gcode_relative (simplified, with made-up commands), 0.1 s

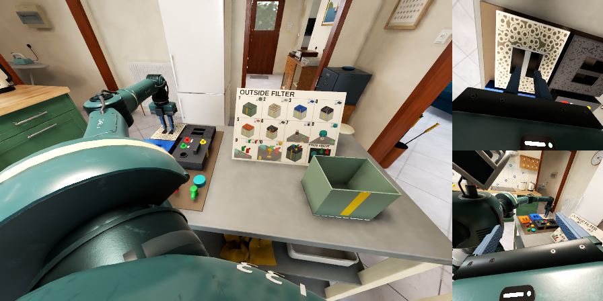R 332 -126 423, -36 93 -7, 86 36 36, 110. L 317 751 73, 1 0 -100, 65 -76 1, 27. Base. Head 48 39. Camera 87 64 455, 52 58 -63, 74 -67 0

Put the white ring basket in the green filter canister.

T2 G91 G1 X0.2 Y2.5 Z-1.3
